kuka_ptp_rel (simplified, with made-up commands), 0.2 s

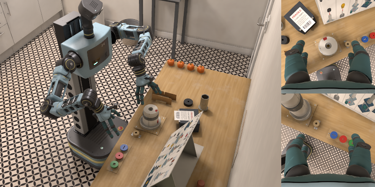R joints 33 60 -4 105 77 -97 76, 512 -358 166, 41 28 -87, 57 -82 0, 112, tips 19 -66 131, 19 66 131, -19 66 131, -19 -66 131. L joints 107 -2 -93 69 81 -77 149, 564 -112 201, 48 -13 -87, -25 -97 0, 112, tips 19 66 131, 19 -66 131, -19 -66 131, -19 66 131. Torso joints 603. Base. Camera 1197 -1119 1291, -42 61 -67, 83 56 -1

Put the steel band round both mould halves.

R: PTP_REL {A1 0.01, A2 -0.02, A3 -0.03, A4 -0.12, A5 -0.01, A6 0.03, A7 -0.09}
L: PTP_REL {A1 1.33, A2 0.96, A3 0.28, A4 2.18, A5 0.96, A6 -0.81, A7 1.10}
